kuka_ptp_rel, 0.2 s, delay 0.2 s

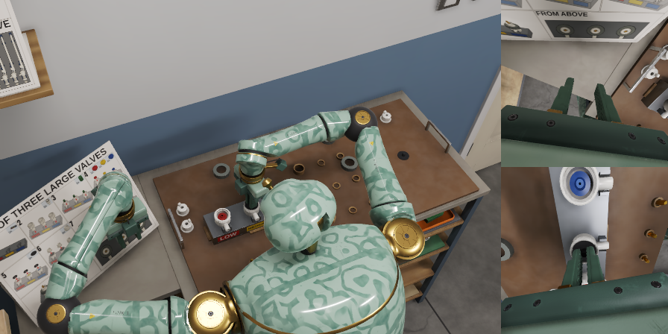R joints 127 15 -99 104 -102 98 -42, 456 -6 98, 0 1 -100, -99 -16 0, 9. L joints 123 73 -84 119 154 -134 111, 443 344 147, 0 0 -100, 22 -98 0, 35. Torso joints 177. Base. Camera -355 362 1348, 58 -26 -78, -40 -92 1

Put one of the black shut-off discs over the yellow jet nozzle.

R: GRIP(19.2)
